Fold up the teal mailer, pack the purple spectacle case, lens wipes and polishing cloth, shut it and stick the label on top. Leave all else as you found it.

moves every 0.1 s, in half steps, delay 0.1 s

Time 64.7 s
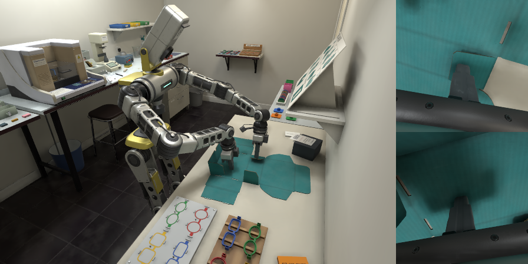C529 R540681486518598505534489593000e473617440 L572678502493598481535521592000e533612568

L505518495
L521484493503500496500
L544448491506500489500
L565442486510498475500
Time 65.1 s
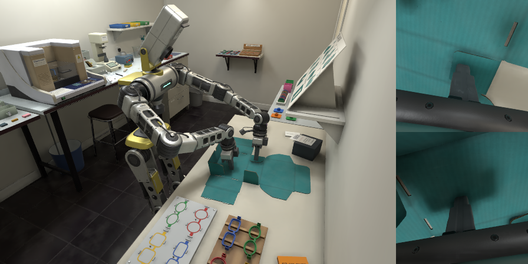C529 R540681486518598505534489593000e473617440 L575676501495598482535518592000e533609565

L575462490516496464500
L571494524515496468500
L560514557510498479500e525500547
L538520551504500490500
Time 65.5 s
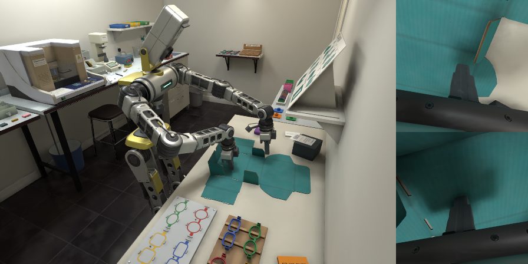C529 R540681486518598506534488593000e474617440 L587669501515598491536503593000e531605559

L515510517
hold
hold
hold
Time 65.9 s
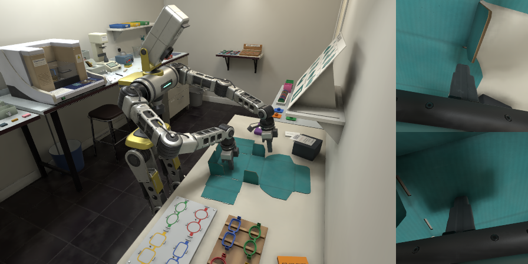C529 R540681486518598506534489593000e474617440 L591671508520598492536500593000e534605565

hold
hold
L489506504
L476508512
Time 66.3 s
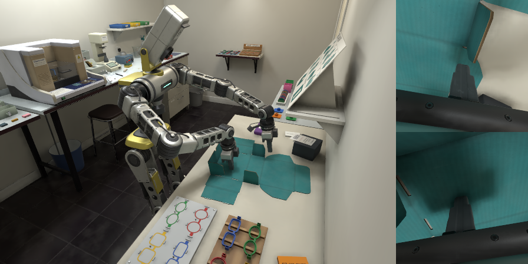C529 R540681486518598505534489593000e474617440 L591671508520598492536500593000e535605568

L476498512
L481486507
L477480506
L472478510
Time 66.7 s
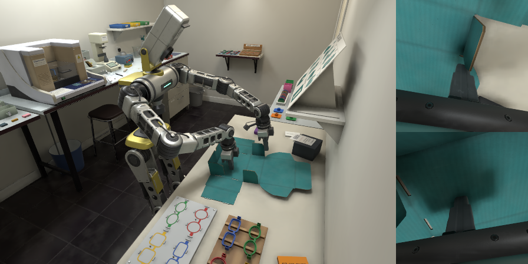C529 R540681486518598506534489593000e474617440 L586669510520598492536500593000e538604576

L464480512
L455486515502500502500e512484536
L453492516500500498500
L450498518499500494500
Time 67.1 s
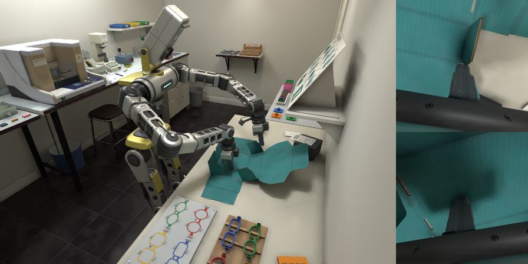C529 R540681486518598505534489593000e474617440 L579663513523597491536500593000e541600586

L450506518497500493500
L452512518497500491500
L459518515497500491500
R493538495 L465522513499500494500
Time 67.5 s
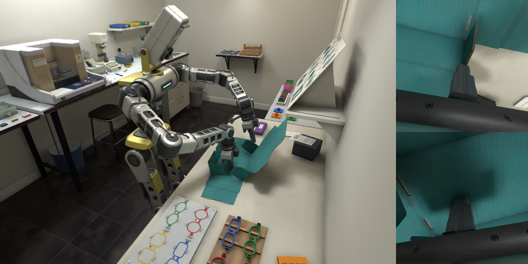C529 R540681486518598505534489593000e473617440 L568661517531594488536500593000e541600595

R491502492 L474524510499500496500
R489460490497500504510 L481524507498500498500
R489424482495502495500
R488408474490502486531 L497518504
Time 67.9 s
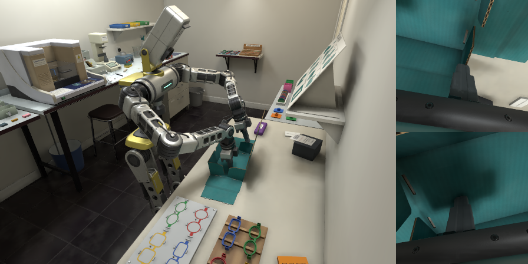C529 R538675485517598504534490594010e472613437 L563663519535593486536501593000e541601598

R477432458484502477500
R470458448477502470519
R466474448475504467500 L502514500
R471480453479504470500
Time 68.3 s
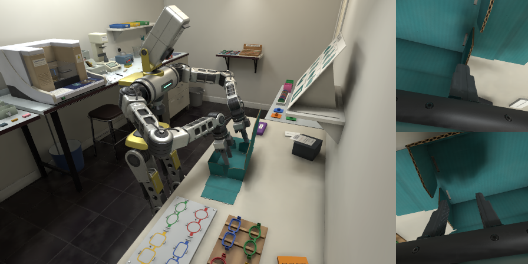C529 R533662475535593490534497594050e462607428 L563663519535593486536501593000e541601598

R485490471487502482500
hold
hold
hold
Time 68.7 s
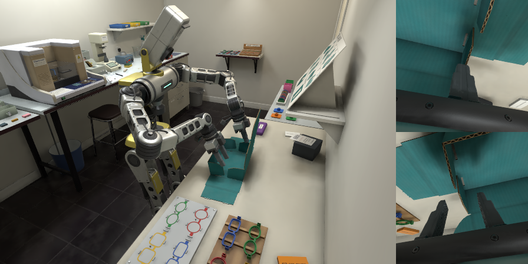C529 R530659470546587482536500593050e458607426 L563663519534593486536501593000e541601598

hold
hold
R511550496 L502514500500500498500
R520594491500500500497 L502516502501500496500
R526596490 L500516502499500496500
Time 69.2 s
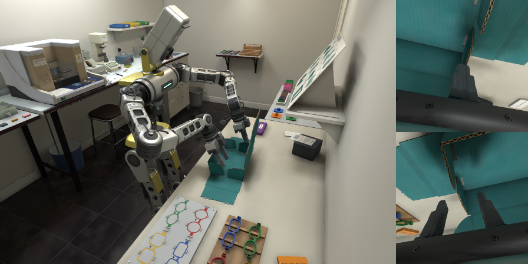C529 R531666470545587482536500593050e458611427 L563663519536592486536501593000e541602598

R528570490500500500497 L502516502499500496500
R528546490
R524528490500500500492
R511522494
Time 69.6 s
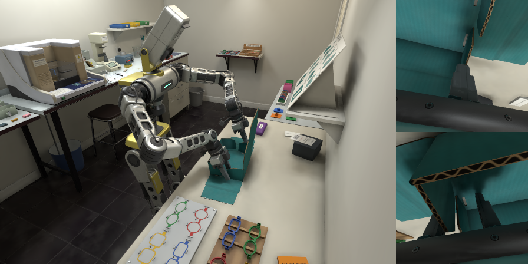C529 R537679468545587482536501593036e461615430 L562663519538591485536501593000e541602599

R500524498502500500482
R494522499 L504514501
R492522497500500502481
hold
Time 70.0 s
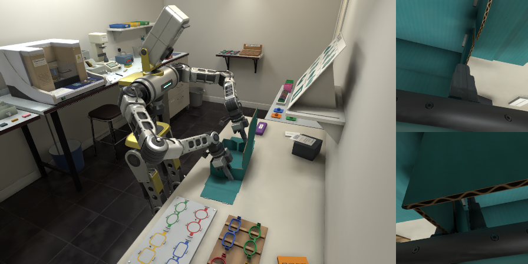C529 R538680468546587483536500593019e461616430 L562664519538591485536501593000e541602599

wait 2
L504510499
L505498497
L504484503e502484502
L507474542497496504500e498480546
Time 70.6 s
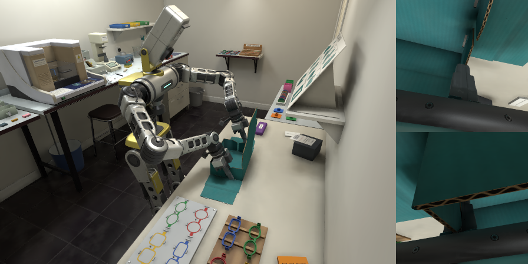C529 R538680467546587482536500593002e460616430 L562663519538591485536500593000e541601599

L512480589492494511500e489482602
L514498602482488523500
L514514589474482534500
R496522501504500501500 L513520581469478539500
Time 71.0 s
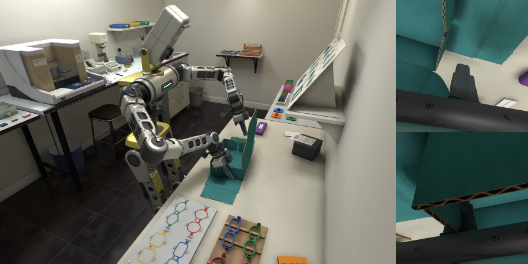C529 R538680467546587482536500593002e460616430 L564660536528594479528513595000e537600621

R496522501508500499500 L511522579469478539500
R496522501510500500500 L512522577469478539500
R496522501511500498500 L512520575469478541500
R496522501510500500500 L514522575467478541500
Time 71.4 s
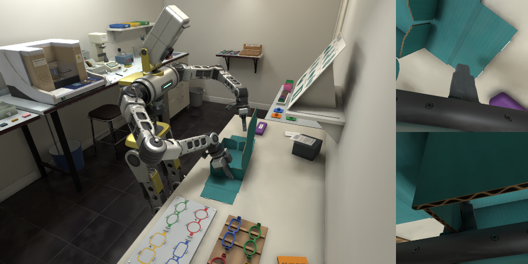C529 R538680467547587485536496593002e459616429 L565664551508592462508537592000e529602636

R496522501508500499500 L513530569469480537500
L507562546479486529500
L502588514487492518500e500534488
L491566482e507522483
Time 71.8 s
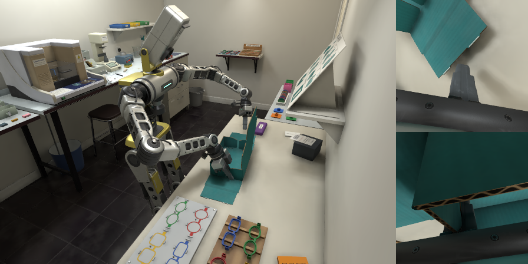C529 R538680467549587489535492593002e457616428 L568672566492582443483555582000e522606644

L486526463
L487502457
L488498464
R496522501497500504500 L492482476
